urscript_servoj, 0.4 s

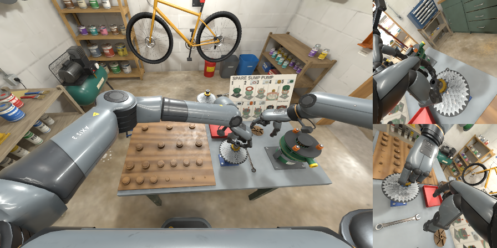R joints 59 100 -78 112 123 -36 -46, 504 -357 208, 0 -1 -100, 61 79 -1, 50, tips 16 1 124, 28 91 125, 6 44 75, -13 40 66. L joints 81 12 -85 80 99 -43 -29, 448 -237 167, 1 0 -100, 25 97 1, 10, tips 18 -27 108, 25 -63 109, 6 -45 63, -14 -43 56. Torso joints 796. Base. Head 0 50. Camera 126 0 706, 64 0 -77, 0 -100 0
servoj([1.0244, 1.7472, -1.3581, 1.9598, 2.1499, -0.6280, -0.8063]) # right
rq_move(123) # right
set_thumb([0.016, 0.001, 0.124]) # right
set_index([0.028, 0.091, 0.125]) # right
set_middle([0.006, 0.044, 0.075]) # right
set_ring([-0.013, 0.040, 0.066]) # right
servoj([1.4213, 0.2079, -1.4892, 1.4039, 1.7277, -0.7504, -0.5021]) # left
rq_move(227) # left
set_thumb([0.018, -0.027, 0.108]) # left
set_index([0.025, -0.063, 0.109]) # left
set_middle([0.006, -0.045, 0.063]) # left
set_ring([-0.014, -0.043, 0.056]) # left
set_torso([0.796])
set_base([0.000, 0.000, 0.0000])
set_head([-0.0010, 0.8801])

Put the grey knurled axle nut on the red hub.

servoj([1.0245, 1.7485, -1.3582, 1.9622, 2.1493, -0.6270, -0.8052]) # right
set_thumb([0.017, 0.002, 0.124]) # right
servoj([1.4189, 0.2044, -1.4657, 1.3938, 1.7535, -0.7865, -0.5498]) # left
rq_move(255) # left
set_thumb([0.020, -0.035, 0.105]) # left
set_index([0.024, -0.055, 0.105]) # left
set_base([0.000, 0.000, 0.0005])
set_head([-0.0026, 0.8798])
